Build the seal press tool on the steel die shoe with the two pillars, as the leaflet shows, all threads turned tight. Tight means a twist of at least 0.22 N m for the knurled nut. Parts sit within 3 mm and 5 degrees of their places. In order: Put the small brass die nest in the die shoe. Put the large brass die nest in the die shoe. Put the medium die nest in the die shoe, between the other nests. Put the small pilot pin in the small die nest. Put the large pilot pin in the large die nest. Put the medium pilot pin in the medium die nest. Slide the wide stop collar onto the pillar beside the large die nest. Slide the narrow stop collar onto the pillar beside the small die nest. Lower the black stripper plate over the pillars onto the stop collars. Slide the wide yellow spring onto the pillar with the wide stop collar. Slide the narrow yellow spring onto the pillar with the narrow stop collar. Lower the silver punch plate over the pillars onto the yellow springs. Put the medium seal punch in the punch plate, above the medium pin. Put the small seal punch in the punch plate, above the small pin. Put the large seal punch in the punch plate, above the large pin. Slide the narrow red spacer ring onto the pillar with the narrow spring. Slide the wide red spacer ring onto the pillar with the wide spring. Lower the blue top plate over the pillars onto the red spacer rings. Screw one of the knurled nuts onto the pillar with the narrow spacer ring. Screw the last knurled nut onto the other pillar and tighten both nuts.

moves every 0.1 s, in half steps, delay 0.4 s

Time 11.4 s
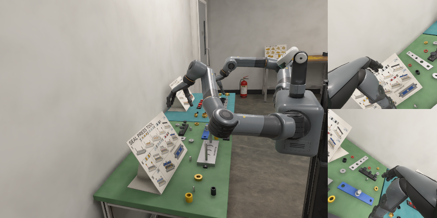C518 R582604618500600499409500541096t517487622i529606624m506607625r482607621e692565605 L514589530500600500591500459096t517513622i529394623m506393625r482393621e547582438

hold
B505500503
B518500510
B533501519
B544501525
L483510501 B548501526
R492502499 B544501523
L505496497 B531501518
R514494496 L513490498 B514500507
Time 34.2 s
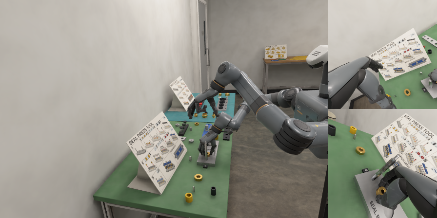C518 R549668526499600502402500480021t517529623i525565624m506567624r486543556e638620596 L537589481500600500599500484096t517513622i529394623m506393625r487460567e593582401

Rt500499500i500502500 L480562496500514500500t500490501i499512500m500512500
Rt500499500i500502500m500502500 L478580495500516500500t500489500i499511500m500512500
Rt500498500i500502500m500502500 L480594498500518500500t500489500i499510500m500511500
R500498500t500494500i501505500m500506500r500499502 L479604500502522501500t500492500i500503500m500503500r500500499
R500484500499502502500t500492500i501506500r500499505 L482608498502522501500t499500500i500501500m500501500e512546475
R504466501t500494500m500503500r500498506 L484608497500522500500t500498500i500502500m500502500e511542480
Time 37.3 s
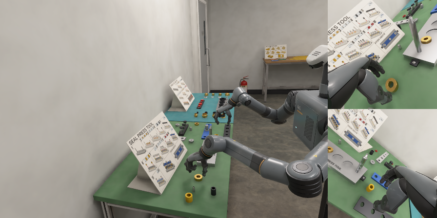C518 R586647591500600499407500536051t516513623i527581624m506581624r487540566e684649593 L526664480500600500578500437057t517490624i527417625m506416625r487460567e598615392

R454512595502522501500
R449516593502520501500
R446520590502520501500
R442520586502520501500
R439524583501520503500
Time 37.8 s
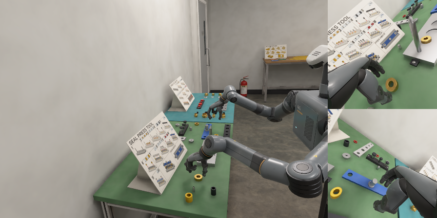C518 R578650619500600499415501553051t516513623i527581624m506581624r487540566e675644596 L526664480500600500578500437057t517490624i527417625m506416625r487460567e599615392

R439528577501520503500
R445534564504518501500
R455536548504514501500
R472534527501510503500
R486528510501506503500
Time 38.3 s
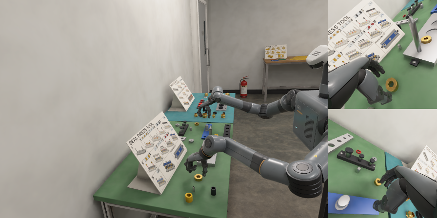C518 R563656643501600498427502568051t516513623i527581624m506581624r487540566e658637598 L526664480500600500578500437057t517490624i527417625m506416625r487460567e599615392

R495520503
R497512501
R498506499502500501500
R496502499
hold
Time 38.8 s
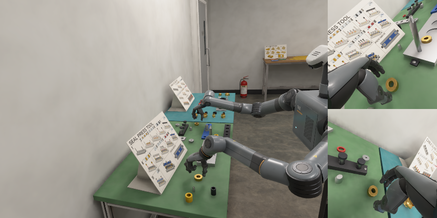C518 R555665652500600498434501575051t516513623i527581624m506581624r487540566e650635595 L526664480500600500578500437057t517490624i527417625m506416625r487460567e599615392

hold
hold
hold
hold
R502500501
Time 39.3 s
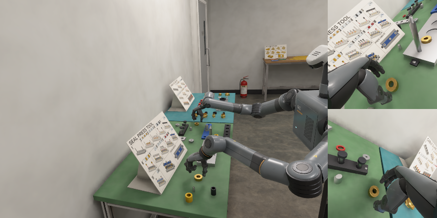C518 R554666652500600499434500575051t516513623i527581624m506581624r487540566e650636595 L526664480500600500578500437057t517490624i527417625m506416625r487460567e599615392

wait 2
L502502501
L506516508
L512532514
L509534511
L503528503
L500522500
L500514500
L500510500
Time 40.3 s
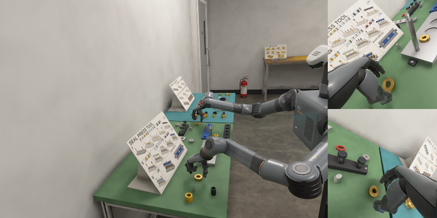C518 R554666652500600499434500575051t516513623i527581624m506581624r487540566e650636595 L528669482500600500578500437057t517490624i527417625m506416625r487460567e599618393

L501506498
L501504498
L500502500
L500502500
hold
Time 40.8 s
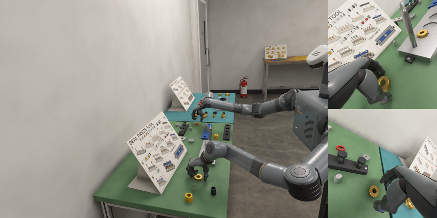C518 R554666652500600499434500575051t516513623i527581624m506581624r487540566e650636595 L528674482500600500578500437057t517490624i527417625m506416625r487460567e599620393

hold
L500498500500502500500t500495500i499505500m500506500
L500496500t500489500i499511500m500511500
L500496500t500489500i499511500m500511500
L500496500t500495499i500503499m500503499
Lt501484496i499508498m500508497r500500497
Lt502474493i499512497m500513496
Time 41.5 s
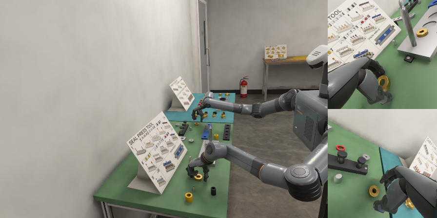C518 R554666652500600499434500575051t516513623i527581624m506581624r487540566e650636595 L528674482500600500577500437051t517487624i527420625m506420625r487460567e599620393

Lt502473492i499514497m500514496r500500497
Lt503473492i499515497m500515496r500500497
Lt502480495i499511498m500512497r500500497
Lt502485497i499508499m500509498r500500497
Lt502487497i500506499m500507498r500500497
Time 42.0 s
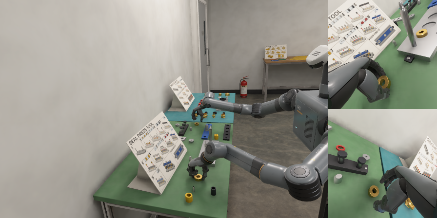C518 R554666652500600499434500575051t516513623i527581624m506581624r487540566e650636595 L528673482500600500577500437034t517478623i526428624m506427624r487460564e599619393

Lt502490498i500505499m500506498
L501496498t501492499i500504499m500505499r500499497
L501484498t501493499i500503499
L502466501t501492499
L505450504500502500500t501490499i500504500r500499499
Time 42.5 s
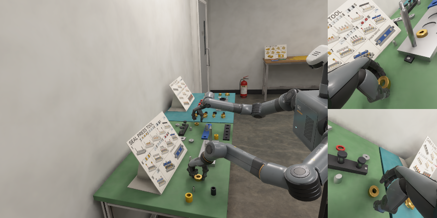C518 R554666652500600499434500575051t516513623i527581624m506581624r487540566e650636595 L528673482500600500577500437034t517479623i526428624m506427624r487460560e599619393

L513436506500506500500t501489498
L526424511500508500500t501488498i500505499m500506498r500498499
L540418519500508500500i500506499e497460491
L553422530498508499500t501489498
L563428539498508499500t501490498i500505499
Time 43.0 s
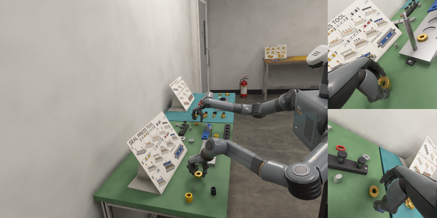C518 R554666652500600499434500575051t516513623i527581624m506581624r487540566e650636595 L529665483500600500577500436035t517479624i526428625m506427625r487458557e599615392

L568436549500510500500
L567444558501510498500i500504499m500505499
L565456565501510498500
L562464575500510500500
L556472586500510500500i500505499m500506498
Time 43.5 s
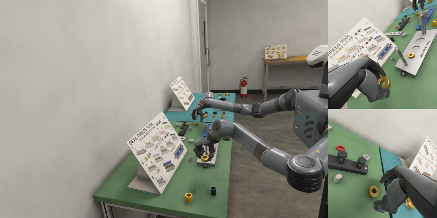C518 R554666652500600499434500575051t516513623i527581624m506581624r487540566e650636595 L542645490499600500571500430035t517479624i526428625m506428624r486457556e597607392

L546482591500508500500t501489498e469488570
L534494597500508500500
L524502600501510498500
L511514600501510498500
L500526597502510501500
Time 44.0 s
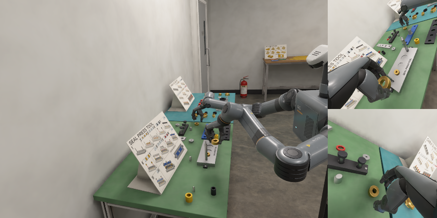C518 R554666652500600499434500575051t516513623i527581624m506581624r487540566e650636595 L558635510500600500565500424035t517479623i526428624m506428625r486457556e590605406

L489538593502508501500
L482550587502508501500
L479566571501510503500
L478576554501508503500
L484576530502506501500e510526526
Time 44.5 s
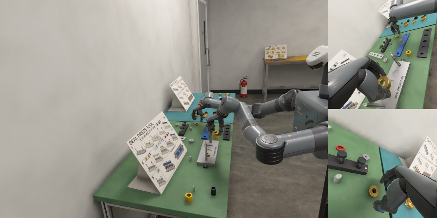C518 R554666652500600499434500575051t516513623i527581624m506581624r487540566e650636595 L562639537501600499558499418035t517479624i526428624m506428624r486457556e586606430

L492572510
L496554499
L499536497
L498520499
L500512500
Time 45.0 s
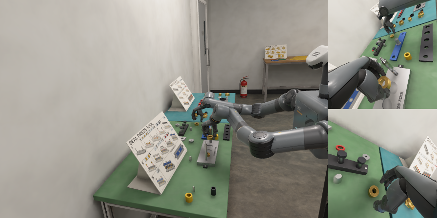C518 R554666653500600499434500575051t516513623i527581624m506581624r487540566e650636595 L557657552501600499552499415035t517479624i526428624m506428624r486457556e588613443

L501506498
hold
hold
L500500500
hold
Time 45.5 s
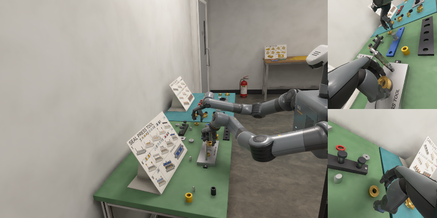C518 R554666652500600499434500575051t516513623i527581624m506581624r487540566e650636595 L557665552500600500552499415035t517479624i526428624m506428624r486457556e589616443

hold
hold
R487512494 L498504499502502501500
R478524489501500498500 L497510501504502499500
R482530492 L498510499
R492528498 L498508499
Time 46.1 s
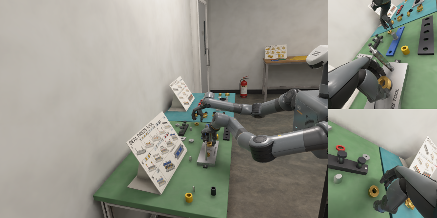C518 R554666652500600499434500575051t516513623i527581624m506581624r487540566e650636595 L557665552500600500552499415035t517479624i526428624m506428624r486457556e589616443

R501520498 L500504500
R504514499 L502504501t500488498i500506499
R502510501
R500508500
hold
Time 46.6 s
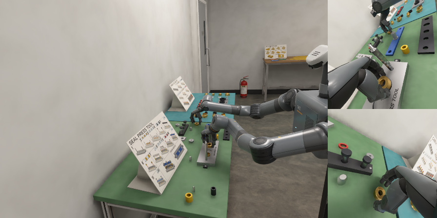C518 R551672651501600499434501575051t516513623i527581624m506581624r487540566e647637593 L556668552501600501551501414035t517479624i526428624m506428624r486457556e589618442

hold
R500504500
Lt501489498i500505499
hold
hold
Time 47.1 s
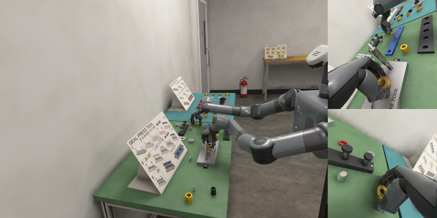C518 R551674651501600500434501575051t516513623i527581624m506581624r487540566e647637593 L557668552501600501551501414034t516479624i526429624m506428624r486457556e589618442

R500498500t500507500i499495500m500495500
R498494499t500512500i499489500m500489500
Rt500511500i499488500m500488500
Rt501505500i500498500m500498500
Rt502515497i500494499m500495498r500501498
Rt503526492i499489497m500490496r500500497
Rt502523493m500489496r500500497
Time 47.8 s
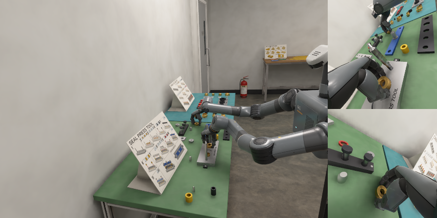C518 R551674651501600500434501575032t516523623i526571624m506571624r487540566e647637593 L557668552501600501551501414035t516479624i526429624m506428624r486457556e589618442

Rt501517495m500489497r500500497
Ri499490498r500500497
Rt501516496r500500497
Rt501515496i499492498m500491497r500500497
hold
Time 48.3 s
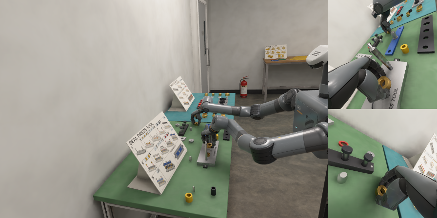C518 R551674651501600500434501575028t517527623i526570624m506571624r487540563e647637593 L557668552501600501551501414035t516479624i526429624m506428624r486457556e589618442

R501496498500498500500t501513497i500494499m500492498r500501498 Lt502492499i500503499m500504499
R501482498m500493498r500501498 Lt501497500i500501500m500501500
R501464498500498500500t501512497 Lt500501500i500499500m500499500
R501442496500492500500t501513497r500501499 Lt499501500i500499500m500499500
R502428488500486500500 Lt499502500i500498500m500498500
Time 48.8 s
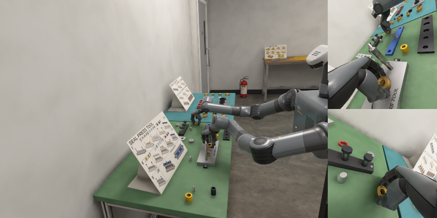C518 R551673651501600500433501575028t516526623i526570624m506571624r487541559e647637593 L557668552501600501551501414035t516479624i526428624m506428624r486457556e589618442

R500416473500482500500t501514496i500493498m500492497r500501499 Lt500502500i500497500m500497500
R502410456500480500500t502516496i499492498m500491497e511480518 L501498498t500505500i501494500m500494500r500501502
R501412439500478500500 L501484498500498500500t500505500i501494500r500502506
R503420425500478500500t502518495m500491497 L503466497t500504500r500503506
R503430413498478499500 L508450490500496500500r500502506
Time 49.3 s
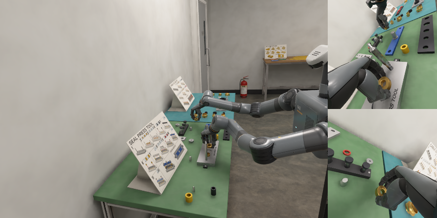C518 R551658648501600500427501568028t516526623i526570624m506571624r486542557e648633596 L557668552501600501551501414040t516482624i526426624m506425625r486457556e589618442

R504440404498476499500i499492498 L511442478500492500500r500501505
R503452400500476500500 L520438458500490500500e488472458
R502460396501476498500 L526438441498490499500
R502468389499476497500 L529444425498488499500t501500500r500500501
R501474387498476499500 L528452414498486499500
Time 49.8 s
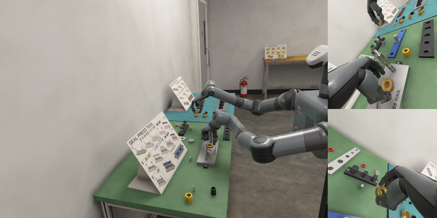C518 R551638628500600500414500552028t516526623i526569624m506571624r486543556e650632598 L558659550501600502554501416050t516487624i527420624m506420625r487460564e588615439

R501482387498478499500 L522460406498486499500
R502488389498478499500 L517466402499488497500
R503496387498476499500 L511472401499488497500
R503502387498476499500 L503476400498488499500e523484415
R502510389498476499500 L495480399498488499500e530480415
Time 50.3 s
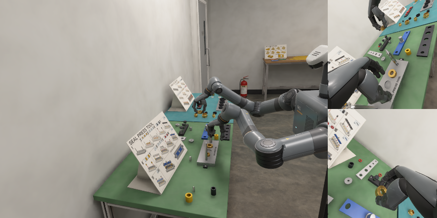C518 R552630599500600501405500532028t516526623i526569624m506571624r486543556e648634595 L565644530500600501564501423051t517487624i527420624m506420625r487460566e587610420

R502516389500478500500 L485484398498486499500e536480415
R504526392500478500500 L476490400496486499500
R502534396498476499500 L467494401497488497500
R502546402498476499500 L457496406499488497500
R503558408500478500500 L449500410500486500500
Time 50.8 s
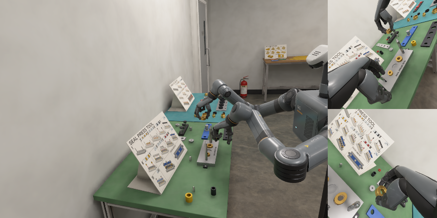C518 R553631569500600500401500511028t516526623i526569624m506571624r486543556e644638590 L564638503500600502573501431051t517487624i527420624m506420625r487460566e594606396

R501572425500478500500 L443506418498486499500
R502584444498478499500 L438510427498488499500
R502586469498482499500 L439514442500490500500
R502578488500488500500 L445518455499490502500e509498492
R501558496 L464524474497492501500e503500497
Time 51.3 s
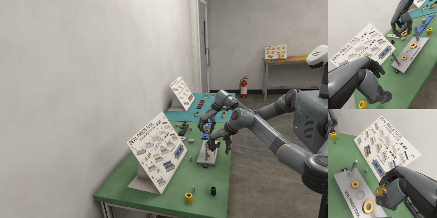C518 R553645543500600501401500489028t516526623i526569624m506571624r486543556e643645583 L552637478501600501581500441051t517487624i527420624m506420625r487460566e606603379

R500538500 L485524489
R500524500 L495518496500498500500
R500512500 L497510497
R502506501
hold
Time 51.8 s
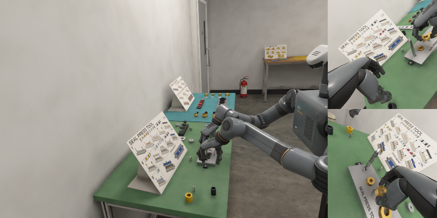C518 R554663538501600500402501480028t516526623i526569624m506571624r486543556e650651582 L541643467501600500585499447051t517487624i527420624m506420625r487460566e608603377

hold
hold
hold
R497504501494500500500
R497508501490500499500
R498510499
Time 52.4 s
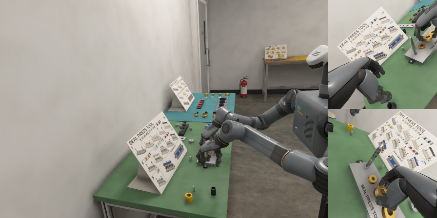C518 R554665538501600500402501480028t516526623i526569624m506571624r486543556e651652582 L540644467500600500585500447051t517487624i527420624m506420625r487460566e609603377

R500508500
R500506500 L500500500
R500506500
hold
hold
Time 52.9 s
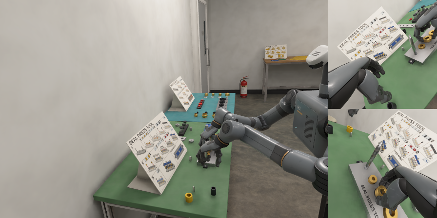C518 R553667538501600496402500480028t516526623i526569624m506571624r486543556e652653581 L540644467500600500585500447051t517487624i527420624m506420625r487460566e609603377

hold
Lt500503500i501496501m500504498
Lt500511501i501488502m500521488
Lt500519500i502482501m500533470
Lt500520498i502483499m500528462
Lt500515497i501488497m500514469
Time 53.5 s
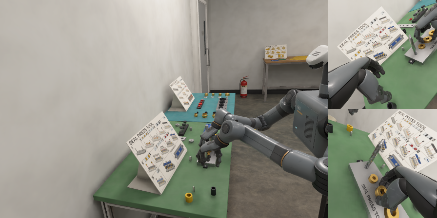C518 R553668538501600496402500480028t516526623i526569624m506570624r486543556e652653581 L540644467500600500585500447051t517487624i527420624m506420625r487460566e608603377

Lm500504481
hold
Lm500500495
Lm500500498
hold
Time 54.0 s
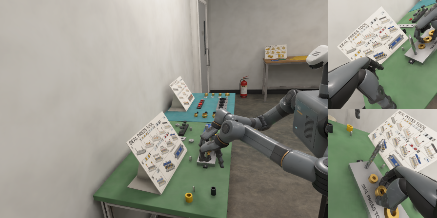C518 R553668538501600496402500480028t516526623i526569624m506570624r486543556e652653581 L540644467500600500585500447067t517511622i529398625m506456582r487460566e608603377

Rt501514497i500494499m500493498 L498498499t500497501i500501500
Rt500505499i500498499m500498499 L485490493497504501500t500492502i499506500
Rt500499500i500501500m500501500 L467484485497510503500t500489502i499509500
Rt500499500i500501500m500501500 L447492476494514504500t500489501i499508499
Rt500498500i500502500m500502500 L432508469494516504500t500488500i499508499
Rt500498500i500502500m500502500 L425530467494518506500t500490500i499509500
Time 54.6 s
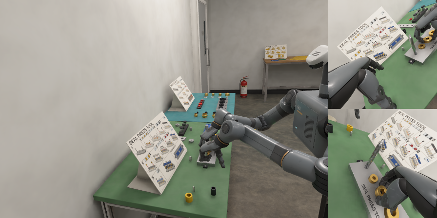C518 R553668538501600496402500480028t516525623i526570624m506571624r486543556e652653581 L540644467500600500585499447066t517512622i528402626m506456575r487460566e608603377

R500498500t500493500i501506500m500505500r500499502 L426548468494518506500t500490500i499511500
R502484501m500504500r500499505 L445562474494518506500t500490500i499511500
R502468501500504500500t501495500r500498506 L465564484494516506500t500491500i499511500
R501452504502512501500r500498506 L484554493496512505500t500492500i499511500
R499440510502520501500t501504500i500498500m500498500r500499506 L495538496499506504500t500493500i500506500
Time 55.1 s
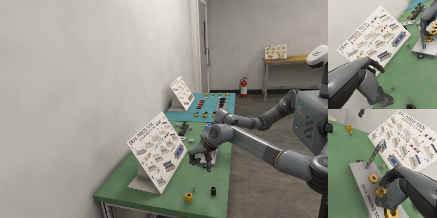C518 R553668538501600496402500480035t516522623i526572624m506574624r486543556e652653581 L523646460496600495576500435041t517494624i527416625m506456575r487460566e604605381

R497430522503528499500t500505500i500496500m500496500 L501522498499502504500t500492500i500504500
R495426536504532499500m500496500 L500514500t500498499i500505499
R492428552504534499500t500503500i500499500m500499500 Lt501490497i499514496m500500498r500499498
R490436564504534499500t501512498i500495500m500495499r500500498 L500504500t500497500i500499500m500499500r500499500
R488444574504536499500t500501500i500500501m500499500r500501500e480466517 Lt500493499i500503499m500500499r500500499
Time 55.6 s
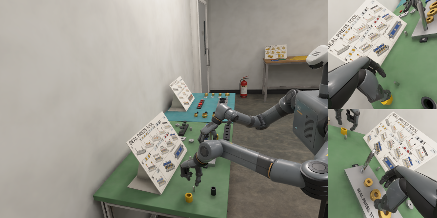C518 R553657540500600497400500491041t517518623i526576624m506576624r487540565e647650582 L516660456491599492569500427020t517481624i525431625m506456575r487460566e604610383

R487454580504536499500t500508498i500496499m500495499r500500499 Lt499501501i500493502m500500501r500500501
R485464584504536499500t499494501i500501500m500501501r500500501
R486472588503536499500 Lr500500501
R485478590503536499500
R485486590505534497500
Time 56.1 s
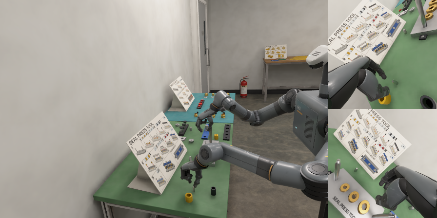C518 R550639557500600500403500523029t517526623i526572625m506571624r487541566e640641585 L516662456491599491569500427009t517472623i525438624m506456574r487459566e604611383

R485492592505534497500
R484498594504536499500
R485506592504536499500
R485512592505536497500
R484520589503536497500
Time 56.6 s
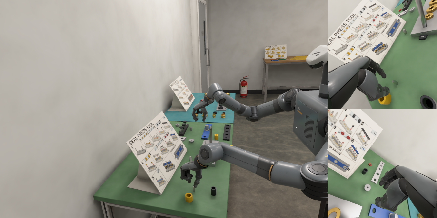C518 R546633581503600503416501554034t516522623i526572624m506572625r487540566e637635588 L516662456491599491569500427013t517474623i525433625m506456575r487459566e604611383

R484528587503536497500
R485538584505536497500e487480500
R487546580504536499500
R488558570503534499500
R490566558503532497500
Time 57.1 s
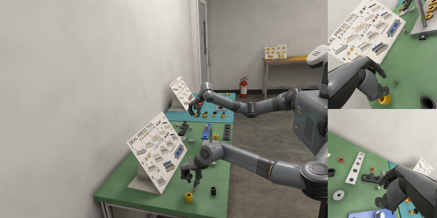C518 R542636606507600503439502579034t516522623i526572625m506572625r487540566e634630588 L516662456491599491569500427013t517474623i525433625m506456575r487459566e604611383

R491568539503530497500
R495564522503526499500
R497550510502518501500
R499536502502510501500 L502498501
R500522500
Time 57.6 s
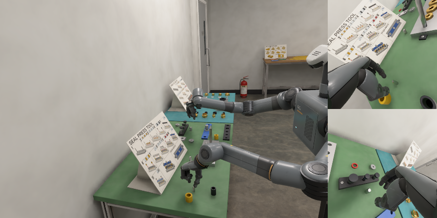C518 R539651625511599503468501595034t516522623i526572625m506572625r487540566e628626585 L516662456491599491569500427013t517474623i525433625m506456575r487459566e604611383

R500514500
R500508500500500500500
hold
hold
hold
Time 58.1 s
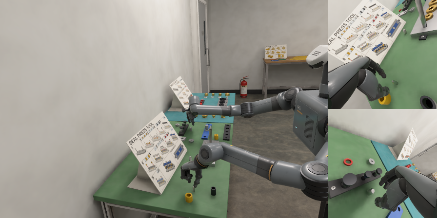C518 R539661627512599502479500598034t516522623i526572625m506572625r487540566e626628582 L516662456491599491569500427013t517474623i525433625m506456575r487459566e604611383

hold
L508516509
L514532515
L513542513501500498500
L504540506t500497500i500504500
L500526500t500495500i499506500
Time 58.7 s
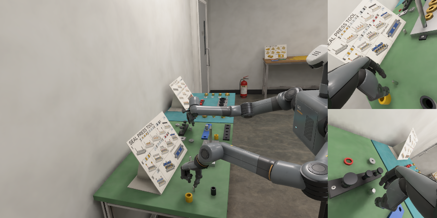C518 R539662627512599502479500598034t516522623i526572625m506572625r487540566e626628582 L516662456490599491569500427013t517474623i525433625m506456575r487459566e604611383

L500512500t500495500i499506499
Lt500496500i499507499
R500500500 Lt500496500
Lt500496500i500503500
Lt501500500i500499500
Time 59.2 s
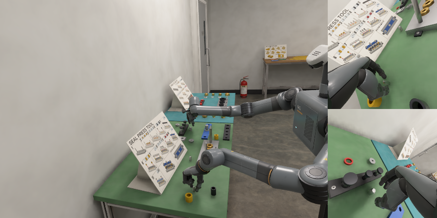C518 R539662627512599502479500598034t516522623i526572625m506572625r487540566e626628582 L518671458491599491569500427007t517471623i525438625m506456575r487459566e604615384

L501500498t501491497i499510496m500500499r500500499
Lt502482493i498519491m500500497r500500497
Lt502477491i498522489
Lt504478491m500500497r500500497
Li498522489m500500497r500500497
